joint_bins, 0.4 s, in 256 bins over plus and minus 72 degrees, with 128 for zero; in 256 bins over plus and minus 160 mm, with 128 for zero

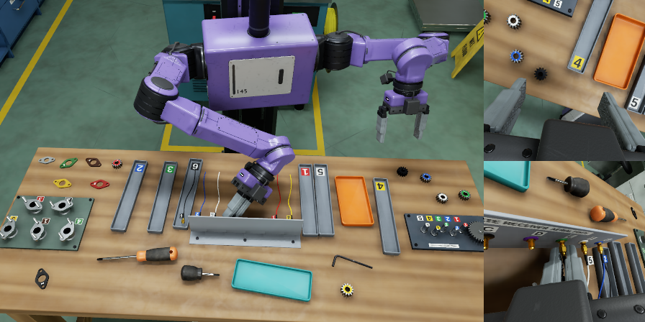R joints 113 15 61 102 -66 -132 122, 546 -140 39, 54 -66 -52, -12 -67 73, 8. L joints 105 86 107 128 -42 -122 85, 419 332 154, 37 0 -93, 0 -100 0, 94. Torso joints 564. Base. Camera 1093 -171 950, -62 7 -78, 12 99 0

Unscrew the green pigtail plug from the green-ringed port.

128 125 127 126 129 126 128 0 128 128 128 128 128 129 127 255 128 128 128 128
